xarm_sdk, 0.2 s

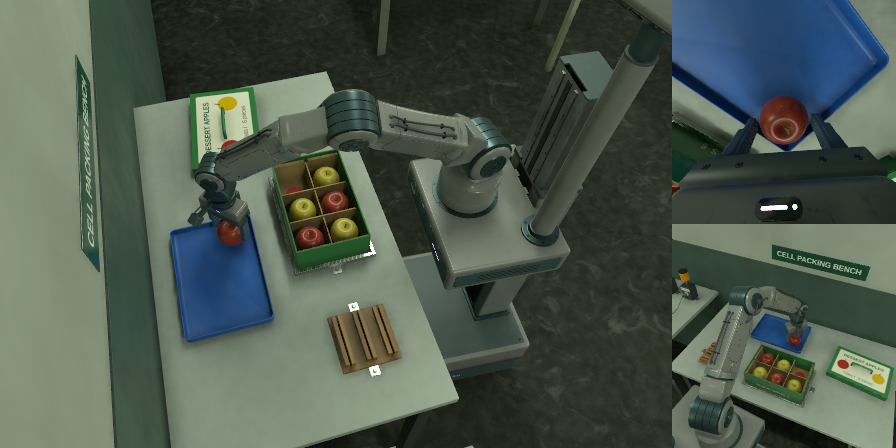R 655 -42 54, 0 0 -100, 76 -65 0, 78. Base. Camera 552 748 1205, -12 -54 -83, -98 20 0
arm.set_servo_cartesian([654.6, -41.6, 54.3, -179.8, 0.0, 49.6])
arm.set_gripper_position(602)
base.move(0.0, 0.0, 0.0)

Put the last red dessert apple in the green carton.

arm.set_servo_cartesian([655.6, -41.7, 54.0, -179.8, 0.0, 49.6])
arm.set_gripper_position(540)
base.move(-0.2, 0.0, 0.0)
